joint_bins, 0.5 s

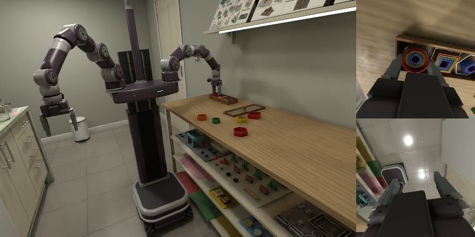R joints 38 39 8 86 0 47 -38, 425 -469 190, 0 0 -100, 0 -100 0, 94. L joints 112 63 17 53 0 48 -21, -138 675 52, 0 -1 -100, 100 2 0, 67. Torso joints 794. Base. Camera 1365 -305 478, -88 34 -33, 40 91 -10

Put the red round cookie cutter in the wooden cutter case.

128 128 128 128 128 128 128 255 128 132 127 125 128 128 128 224 128 128 128 128
